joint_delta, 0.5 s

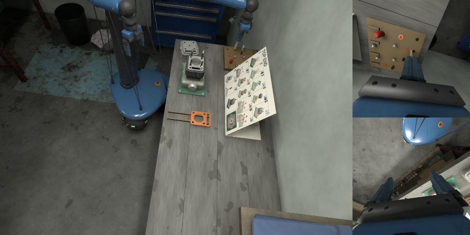R joints 3 -40 143 0 -98 -3, 218 -222 192, 10 0 -99, 0 100 0, 94. L joints 12 27 65 1 -92 24, 590 322 126, 1 -1 -100, -59 81 -1, 5. Torso joints 835. Base. Camera 894 -879 1046, -25 45 -86, 80 59 8

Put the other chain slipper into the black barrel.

R499500500500500501500 L399448678521424854495 B500500500
